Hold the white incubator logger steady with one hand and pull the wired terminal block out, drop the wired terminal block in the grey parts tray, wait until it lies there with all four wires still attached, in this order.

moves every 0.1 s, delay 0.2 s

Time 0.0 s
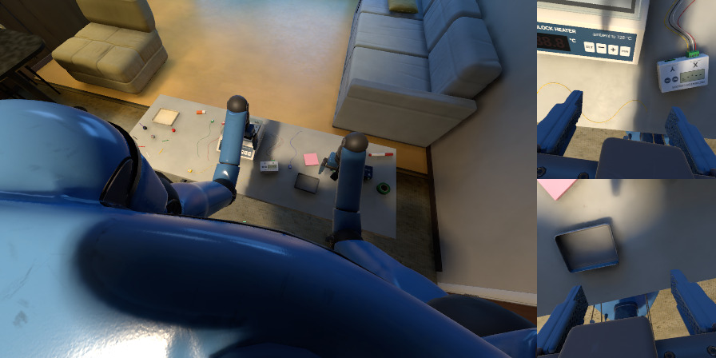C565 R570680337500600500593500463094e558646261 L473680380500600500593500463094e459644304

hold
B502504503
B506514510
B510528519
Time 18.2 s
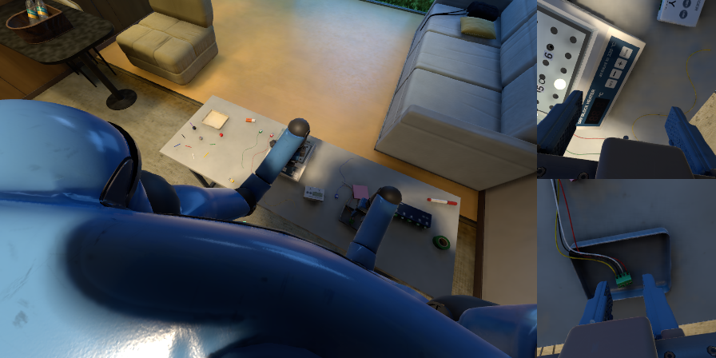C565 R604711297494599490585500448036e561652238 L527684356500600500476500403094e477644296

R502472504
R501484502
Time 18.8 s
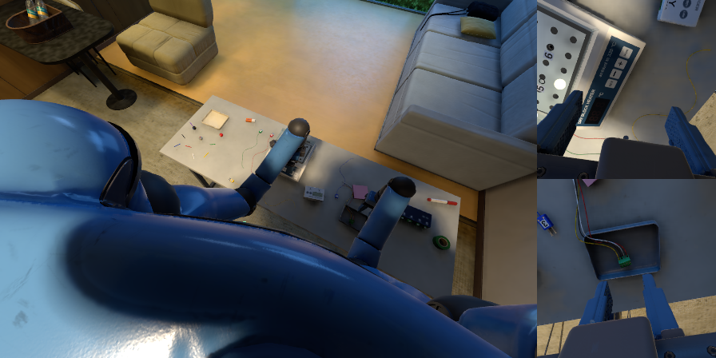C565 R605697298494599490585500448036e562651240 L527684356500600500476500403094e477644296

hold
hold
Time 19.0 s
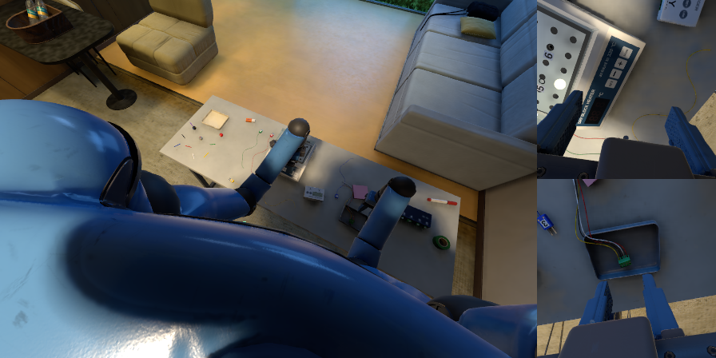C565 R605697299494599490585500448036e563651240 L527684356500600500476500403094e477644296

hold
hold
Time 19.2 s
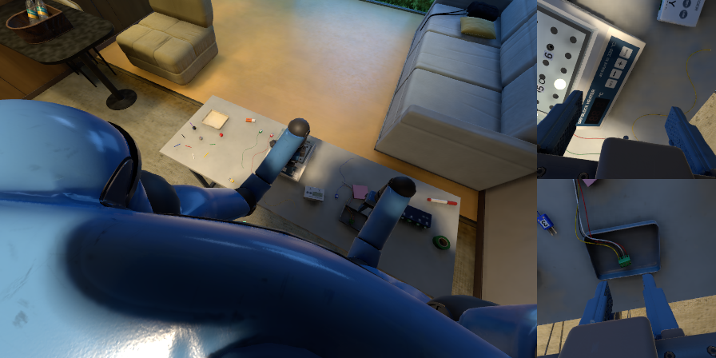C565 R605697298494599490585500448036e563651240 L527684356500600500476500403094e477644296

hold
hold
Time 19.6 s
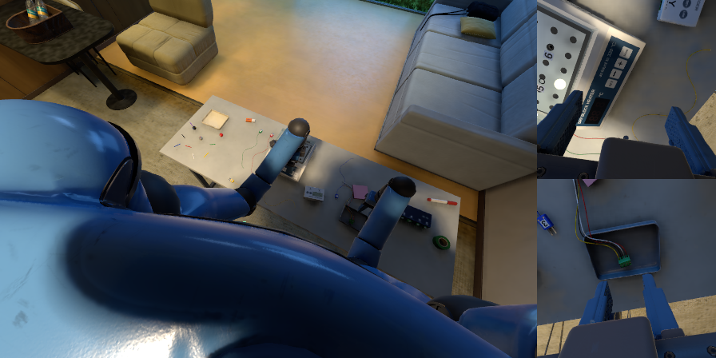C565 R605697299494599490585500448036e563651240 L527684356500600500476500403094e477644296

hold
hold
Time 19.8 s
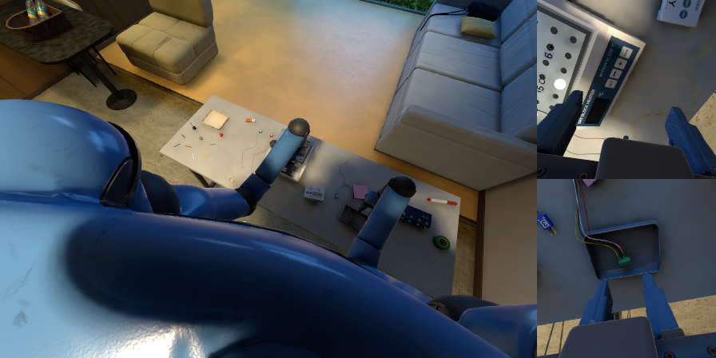C565 R605697298494599490585500448036e563651240 L527684356500600500476500403094e477644296

hold
hold
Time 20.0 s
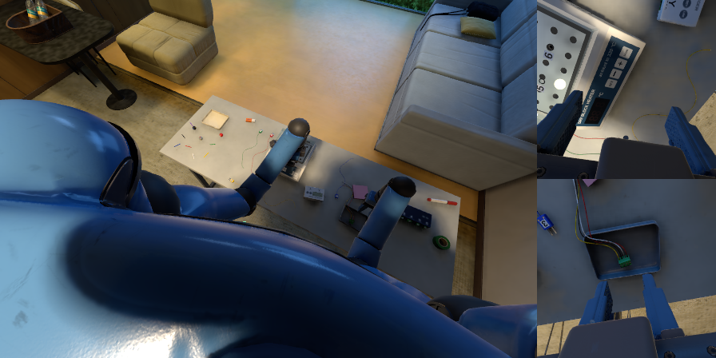C565 R605697298494599490585500448036e563651240 L527684356500600500476500403094e477644296

hold
hold
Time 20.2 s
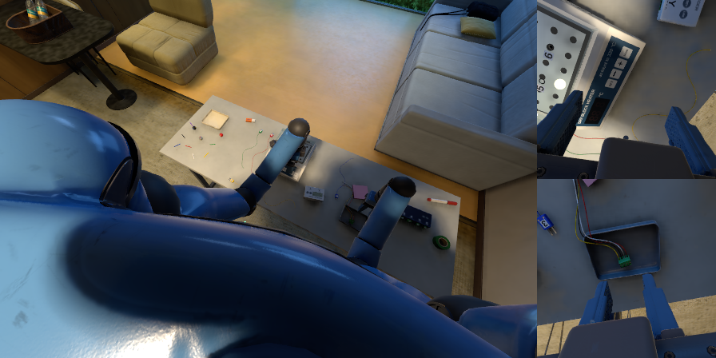C565 R605697298494599490585500448036e563651240 L527684356500600500476500403094e477644296

hold
hold
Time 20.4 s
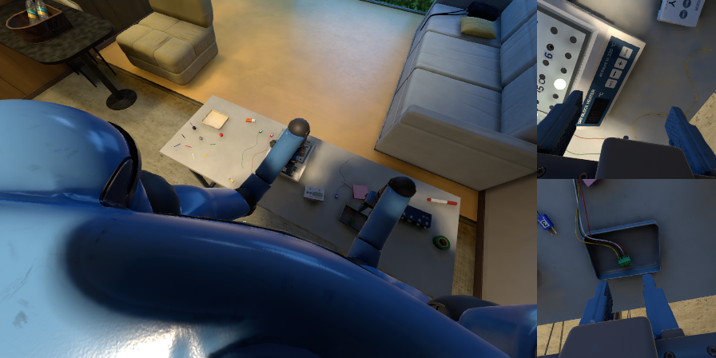C565 R605697298494599490585500448036e563651240 L527684356500600500476500403094e477644296

hold
hold
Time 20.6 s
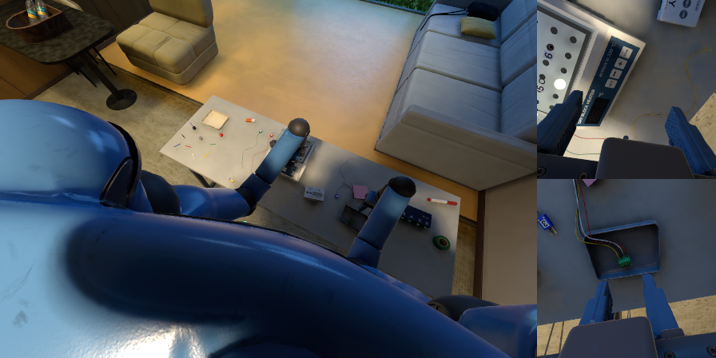C565 R605697298494599490585500448036e563651240 L527684356500600500476500403094e477644296

hold
hold
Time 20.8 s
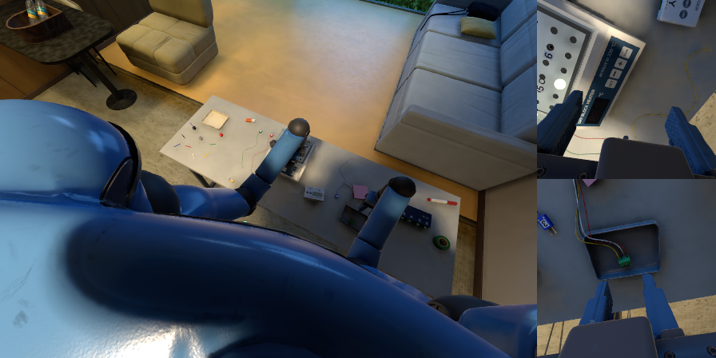C565 R605697298494599490585500448036e563651240 L527684356500600500476500403094e477644296

hold
hold
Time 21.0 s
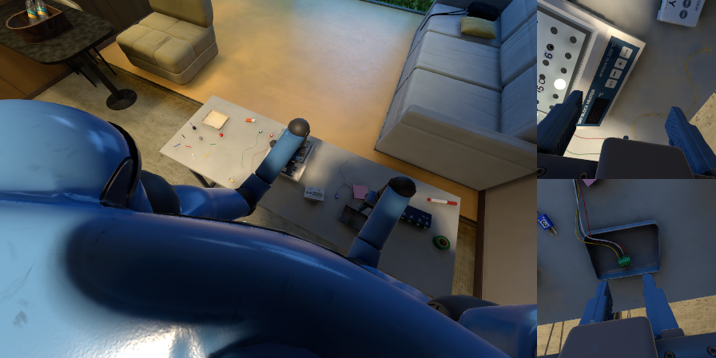C565 R605697298494599490585500448036e563651240 L527684356500600500476500403094e477644296

done
